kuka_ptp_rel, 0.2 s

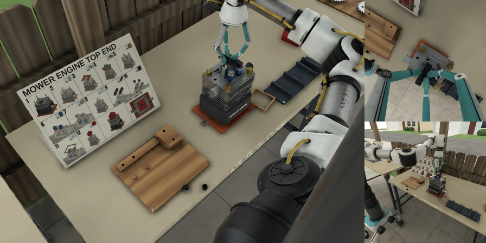R joints 60 84 -48 90 88 -102 102, 444 -656 267, -1 2 -100, -12 -99 -2, 13, tips 0 -17 199, 7 8 197, -8 8 197. Torso joints 401. Base. Camera 8 103 1024, 40 -48 -79, -77 -64 0

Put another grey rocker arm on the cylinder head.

PTP_REL {A1 0.08, A2 -0.14, A3 0.05, A4 -0.16, A5 -0.10, A6 -0.12, A7 -0.06}
GRIP(0.0)
